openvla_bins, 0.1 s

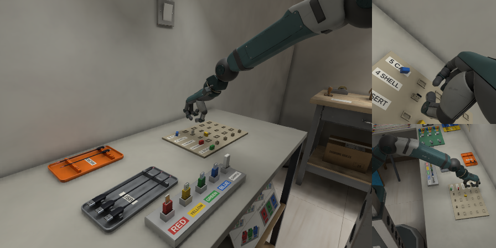R 31 -8 802, -5 94 34, -70 -28 66, 6, tips 18 31 107, 18 62 108, 7 43 74. Base. Camera 328, 5 -94 -35

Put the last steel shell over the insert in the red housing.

127 136 131 128 127 128 17 128 128 128 128 128 128 128 128 128 128 128 128
